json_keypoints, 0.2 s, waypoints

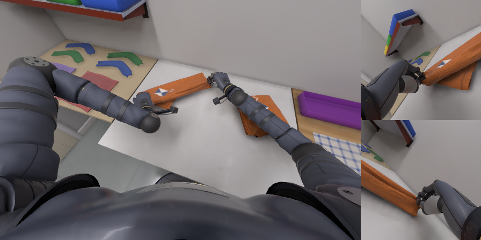R 671 -151 49, 61 28 -74, 67 31 67, 0, tips 19 49 121, 23 59 126, 4 54 125, -12 49 122, -28 51 109. L 495 181 60, 46 21 -86, -79 -36 -50, 0, tips 13 -59 116, 25 -55 125, 3 -53 124, -12 -50 122, -28 -52 110. Camera 118 2 543, 51 2 -86, 4 -100 0
{"right": {"points": [597.6, -184.8, 137.8, 664.5, -154.2, 42.4, 677.9, -148.0, 55.9], "thumb": [19.0, 48.8, 120.8], "index": [23.0, 59.3, 126.3], "middle": [4.1, 53.5, 125.0], "ring": [-12.4, 49.0, 121.9], "little": [-27.7, 51.1, 109.4]}, "left": {"points": [440.7, 155.8, 163.4, 487.5, 177.5, 54.6, 503.2, 184.8, 64.6], "thumb": [13.4, -59.2, 116.0], "index": [25.1, -55.1, 125.2], "middle": [2.9, -53.0, 123.9], "ring": [-12.3, -50.0, 121.8], "little": [-27.5, -51.7, 109.5]}}

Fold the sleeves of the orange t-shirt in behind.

{"right": {"points": [592.3, -187.7, 133.8, 655.0, -159.0, 35.1, 669.0, -152.5, 47.9], "thumb": [20.1, 75.1, 104.7], "index": [19.3, 34.7, 115.2], "middle": [4.8, 43.8, 119.8], "little": [-27.6, 51.1, 109.4]}, "left": {"points": [433.3, 153.1, 156.8, 477.3, 172.8, 46.4, 493.2, 180.2, 55.9], "thumb": [19.2, -73.4, 106.7], "index": [19.5, -36.3, 116.2], "middle": [4.4, -45.0, 119.8], "ring": [-12.3, -50.7, 121.8], "little": [-27.4, -52.4, 109.5]}}
